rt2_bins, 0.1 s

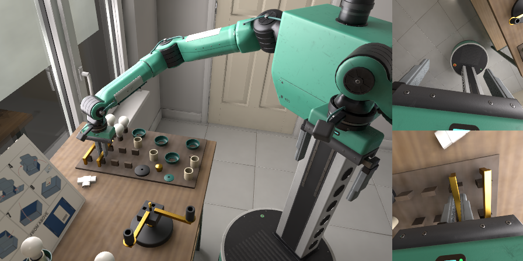R 646 -475 47, 0 0 -100, 73 -69 0, 11. L 411 252 443, 0 0 -100, 0 -100 0, 110. Base. Camera 850 454 840, -45 -66 -60, -84 54 4

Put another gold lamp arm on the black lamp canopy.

0 128 129 133 128 128 129 254 128 128 128 128 128 128 0 128 128 128
